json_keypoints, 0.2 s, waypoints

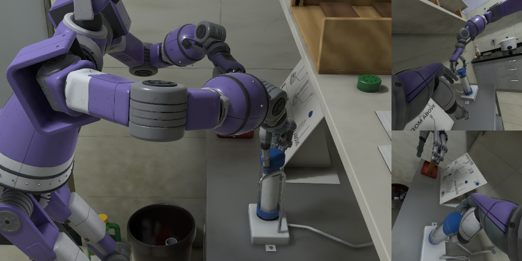R 507 -138 201, 0 -1 -100, 52 85 -1, 51, tips 15 14 124, 24 80 125, 6 80 125, -10 43 55. L 412 83 235, -2 -50 -87, -54 74 -41, 80, tips 15 1 125, 24 -94 126, 6 -94 125, -10 -40 66. Base. Camera 314 -1234 890, 1 87 -49, 100 -1 0
{"right": {"points": [507.7, -137.6, 321.3, 488.8, -168.6, 201.5, 526.1, -108.0, 201.1], "thumb": [15.3, 13.9, 124.3], "index": [24.0, 79.8, 125.3], "middle": [6.0, 80.2, 125.1], "ring": [-10.0, 42.9, 55.4]}, "left": {"points": [414.6, 143.0, 339.0, 384.9, 120.2, 214.5, 438.9, 46.5, 255.3], "thumb": [15.3, 0.9, 124.7], "index": [24.2, -94.0, 125.5], "middle": [6.3, -94.2, 125.3], "ring": [-10.0, -39.9, 66.0]}, "base": [0.0, 0.0, 0.000]}

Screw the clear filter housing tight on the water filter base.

{"right": {"points": [508.1, -138.5, 320.6, 486.7, -157.7, 200.8, 528.7, -120.6, 200.5], "thumb": [16.9, 33.9, 121.3], "index": [22.8, 70.1, 124.3], "middle": [6.1, 69.8, 123.1], "ring": [-10.0, 42.7, 55.5]}, "left": {"points": [415.1, 142.7, 339.0, 385.5, 119.9, 214.5, 439.4, 46.3, 255.2], "thumb": [15.3, 0.8, 124.7], "index": [24.2, -94.2, 125.5], "middle": [6.3, -94.6, 125.3], "ring": [-10.0, -39.8, 66.0]}, "base": [-0.2, 0.0, 0.000]}
